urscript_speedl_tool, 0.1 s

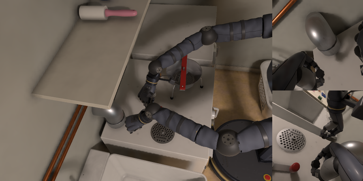R -53 986 600, 0 100 0, -56 0 -83, 12, tips 15 27 124, 15 64 126, 7 45 63, -10 43 55, -22 42 51. L -134 987 474, -1 100 0, 100 1 -8, 13, tips 15 -26 125, 15 -65 126, 7 -44 66, -10 -42 59, -22 -41 53. Base. Camera 1915, -11 81 58, 99 13 0

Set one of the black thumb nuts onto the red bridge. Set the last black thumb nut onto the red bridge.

speedl(in_tool([0.005, -0.023, -0.117, 0.01, 0.01, -0.32]), a=5) # right
rq_move(255) # right
set_thumb([0.000, 0.000, 0.000]) # right
set_index([0.000, 0.000, 0.000]) # right
set_middle([0.000, 0.000, 0.000]) # right
set_ring([0.000, 0.000, 0.000]) # right
set_little([0.000, 0.000, 0.000]) # right
speedl(in_tool([0.052, 0.061, -0.062, 0.00, 0.00, 0.00]), a=5) # left
rq_move(255) # left
set_thumb([0.000, 0.000, 0.000]) # left
set_index([0.000, 0.000, 0.000]) # left
set_middle([0.000, 0.000, 0.000]) # left
set_ring([0.000, 0.000, 0.000]) # left
set_little([0.000, 0.000, 0.000]) # left
set_base([0.000, 0.000, 0.00])
